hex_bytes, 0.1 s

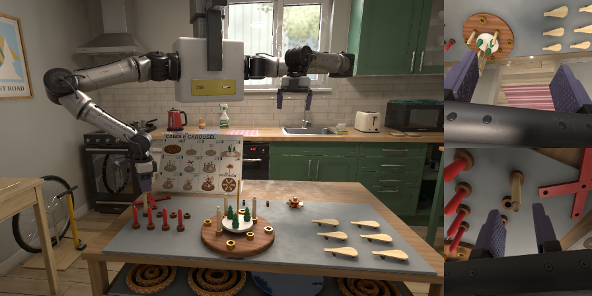R -301 370 930, 0 100 0, -39 0 92, 36. L 260 73 947, -7 99 -8, 90 3 -43, 90. Base. Camera 1360, 0 23 97, 100 1 0

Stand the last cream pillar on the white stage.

8097F48518008008009E38008008008008008000AE800800800
